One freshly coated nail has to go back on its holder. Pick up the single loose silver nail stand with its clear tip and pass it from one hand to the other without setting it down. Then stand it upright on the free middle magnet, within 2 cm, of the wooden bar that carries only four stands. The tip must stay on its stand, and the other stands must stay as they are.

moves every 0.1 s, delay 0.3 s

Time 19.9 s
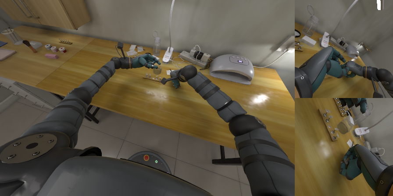C556 R543617354520598504479500598002t517534607i518558608m506543574r490540566l478539559e575575272 L513586362588514454454500411010t516472624i515436625m506457574r490460566l479461560e434579302

Rt500499499i500499499
Rm500500499r500500499
hold
Rt500501500i500498500l501500499
Rm500500499r500500499
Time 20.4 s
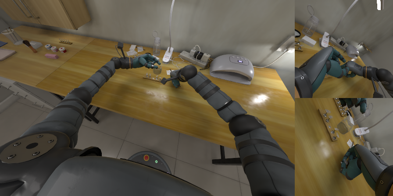C556 R543617354520598504479500598000t517536607i519553609m506543574r490540566l478539559e575575272 L513586362588514454454500411010t516472624i515436625m506457574r490460566l479461560e434579302

hold
hold
Ri500499499
hold
hold
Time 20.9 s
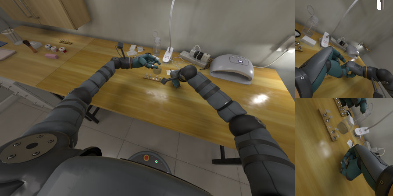C556 R543617354520598504479500598000t517535607i519552608m506543573r490540565l479539558e575575272 L513586362588514454454500411010t516472624i515436625m506457574r490460566l479461560e434579302

R501498499
R501496499
R500493499
R500491498
R499488498500499500500
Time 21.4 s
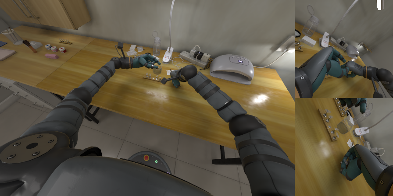C556 R543617354520598504479500598000t517535607i519552608m506543573r490540565l479539558e575575272 L513586362588514454454500411010t516472624i515436625m506457574r490460566l479461560e434579302

R499485499500497500500
R499483499500492500500
R498483498500487500500
R497483498500484500500t500502499
R496483498500483500500
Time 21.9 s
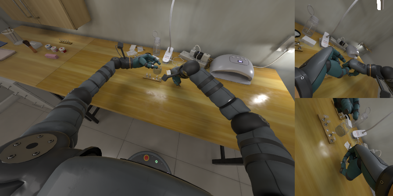C556 R543612354520598505477500597000t517535607i519552608m506543573r490540565l479539558e576573273 L513586362588514454454500411010t516472624i515436625m506457574r490460566l479461560e434579302

R495483499500483500500
R494483499500483501500
R493484499500483501500
R493486498500483500500
R492487498500483500500
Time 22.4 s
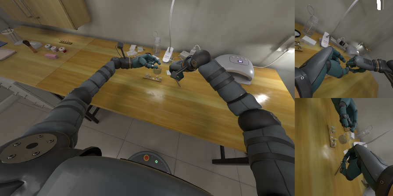C556 R540602354518598511446500584000t517536607i519552608m506543573r490540565l479539558e578568273 L513586362588514454454500411010t516472624i515436625m506457574r490460566l479461560e434579302

R490487499501483500500 L501499498
R490488499501484500500 L506500496
R490489498500485500500 L511502493
R492492498500488500500 L516504490
R494495499500491500500 L518505489
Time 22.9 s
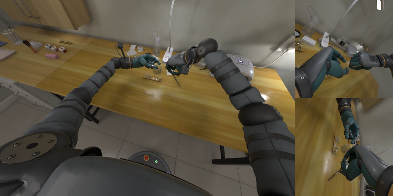C556 R535594354513598516422500563000t517536607i519552608m506543573r490540565l479539558e577564275 L513586362588514454454500411010t516472624i515436625m506457574r490460566l479461560e434579301

R496496499500494500500 L517505490e505503500
R498498498500497500500 L514504491
R500499498 L510503493
L508502494
L506501495
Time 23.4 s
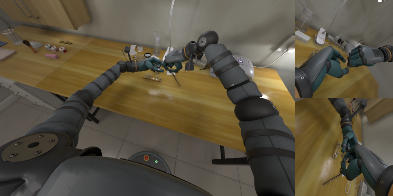C556 R531591354510598518412500547000t517536607i519552608m506543573r490540565l479539558e573561278 L522589358588514454453500411010t516472624i515436625m506457574r490460566l479461560e435581301

L505500496
L503500497
L502500498
L502499498
R500500498500499500500 L502499498
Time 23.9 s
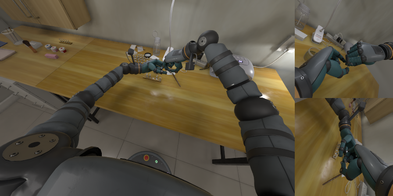C556 R531591354510598518412500547000t517536607i519552608m506543573r490540565l479539558e573561278 L525590356588514454453500411010t516472624i515436625m506457574r490460566l479461560e436583300

hold
hold
hold
L504500496
L508501495
L508501495
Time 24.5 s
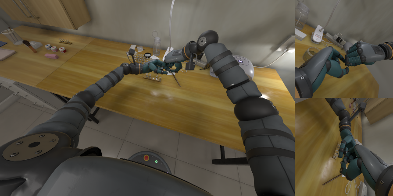C556 R531591354509598518411500546000t517536607i519552608m506543573r490540565l479539558e573561278 L526590356588514454454500411010t516472624i515436625m506457574r490460566l479461560e436583300

L506500495
L504500496
L503500497
L502500498
hold
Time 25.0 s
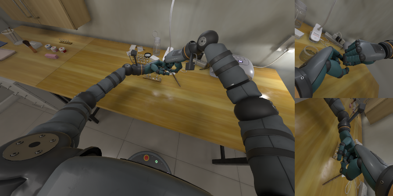C556 R531591354510598518411500546000t517536607i519552608m506543573r490540565l479539558e573561278 L529591354588514454454500411010t516472624i515436625m506457574r490460566l479461560e437583300

L501499498
hold
hold
hold
Lt500496500i501505500
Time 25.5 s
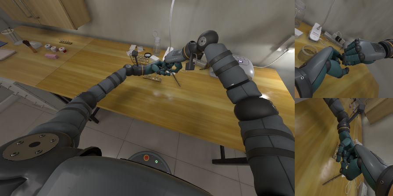C556 R531591354510598518411500546000t517536607i519552608m506543573r490540565l479539558e573561278 L530591354588514454453500411010t516472624i515436625m506457574r490460566l479461560e437584300

L499499499
Lt500496500i501505500
Lt499496500i500505500
Li500505500
Lt500496500i500500499
Lt500500499i500502499r500500499l500500499
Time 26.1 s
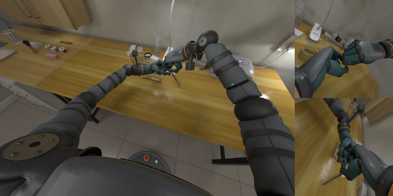C556 R531591354510598518411500546000t517536607i519552608m506543573r490540565l479539558e573561278 L529591354588514454454500411004t516467624i516440626m506457574r490460566l479461560e437584300

Lm500500499
Lt500501500
Lm500500498r500500499l501500499
Lt500499500
hold
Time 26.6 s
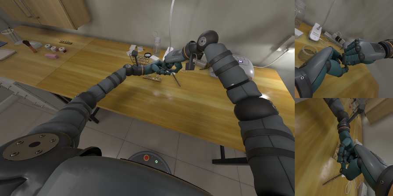C556 R531591354510598518411500546000t517536607i519552608m506543573r490540565l479539558e573561278 L529591354588514454454500411003t515467624i516442626m506457574r490460565l478461559e437584300

hold
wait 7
Rt500501500
Rt501500500i500499500
Rt500499500i500501500
Rt500498500i500502500
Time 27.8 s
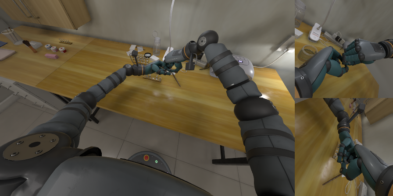C556 R531591354510598518411500546000t517536607i519552608m506543573r490540565l479539558e573561278 L529591354588514454454500411003t515467624i516442626m506456572r490460565l479461558e437584300

Rt500497500i500503500
Rt500497500i500504500
Rt500492501i499511500m500500501r500500501l500500501
Rt499493500i498511500
Rt500497500 Lt500499500
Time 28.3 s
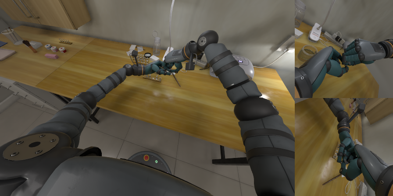C556 R531591354510598518411500546000t517534607i519553608m506543573r490540565l479539558e573561278 L529591354588514454453500411003t515467624i516442626m506456572r490460565l479461558e437584300

Rm500500501
R500498499502500503500
R500497499505500509500
R500496498507500513500
R500496498508500514500
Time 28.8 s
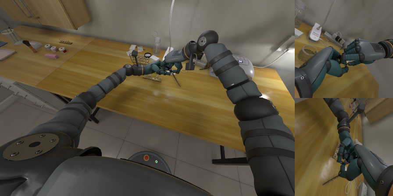C556 R531591354510598518411500546012t517528607i517565608m506543574r490540566l479539559e573561278 L529591354588514454454500411003t515467624i516442626m506456572r490460565l479461558e437584300

R499497499507501513500
R498498500506501512500
R498498500504500508500
R498498500
R498498500500500500500
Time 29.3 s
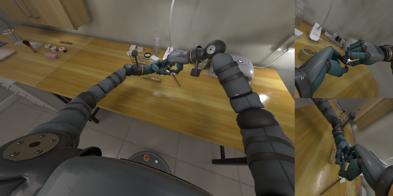C556 R529589355489595530414476545011t517528607i517566608m506543574r490540566l479539559e578569273 L529591354588514454454500411003t515467624i516442626m506456572r490460565l479461558e437584300

R496499500498500497500
R495499501497500494500
R495500501496500492500
R495501501496500492500
R495501501497500493500
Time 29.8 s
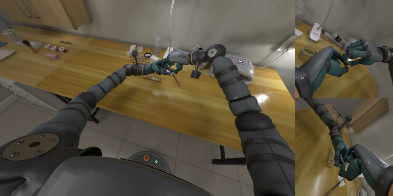C556 R528588356484593532416470545011t517528607i517566608m506543574r490540566l479539559e577570273 L529591354588514454454500411003t515467624i516443626m506456572r490460565l479461558e437584300

R496501500498500495500
R498501500498500497500
R499500499499500498500
hold
hold
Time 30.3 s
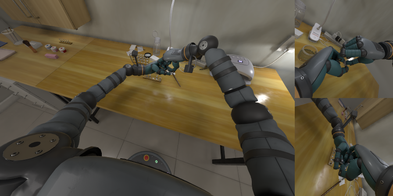C556 R525589357496597526413484546011t517528607i517566608m506543574r490540566l479539559e573565277 L529591354588514454454500411003t515467624i516443626m506456572r490460565l479461558e437584300

hold
R501498498
R502497498
R503493497
R503488497e503490501
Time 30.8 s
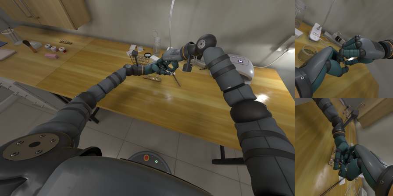C556 R525589357498597525412486546011t517528607i517566608m506543574r490540566l479539559e572564278 L529591354588514454454500411003t515467624i516443626m506456572r490460565l479461558e437584300

R503481497e502487502
R504477496 L500499499
R511476492 L497499501501500501500
R520477488 L493499503501499503500
R529480484 L490498504503499506500
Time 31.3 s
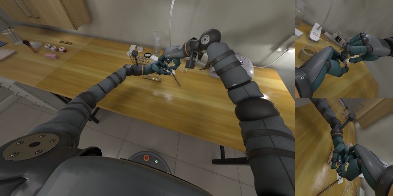C556 R526584357498597525412486546011t517528607i517566608m506543574r490540566l479539559e573560278 L529591354588514454454500411003t515467624i516443626m506456572r490460565l479461558e437584300

R534484481 L490497504505499510500
R529491484 L489498504506498514500
R521497488 L488498505507497516500
R513499491 L487498507507497516500e489475507
R508499494 L487499507507498516500e492475507
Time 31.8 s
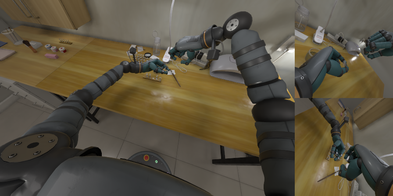C556 R538572350498597525412486546011t517528607i517566608m506543574r490540566l479539559e582557274 L525591356586524456455499411003t515467624i516443626m506456572r490460565l479461558e434580301

R504500497 L487500506507498516500
R502500498 L488501505507498516500
L490501505507498516500
L491503505507497516500
L492504504507497516500
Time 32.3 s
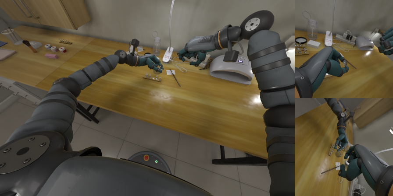C556 R545572347498597525412486546011t517528607i517566608m506543574r490540566l479539559e586557271 L518592361576555465460498408003t515467624i516443626m506456572r490460565l479461558e427567304

L492505503507498516500
L494507502507498515500
L496508502507498514500
L496511502504499509500
L496514502
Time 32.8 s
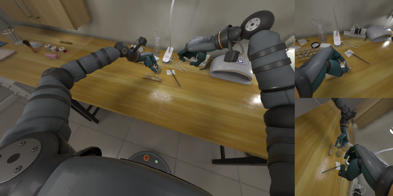C556 R546572346498597525412486546011t517528607i517566608m506543574r490540566l479539559e586557270 L511595364557579477465499406003t515467624i516443626m506456572r490460565l479461558e426558306

L497514500500500501500
L499508499
L500504499
L500503499
hold
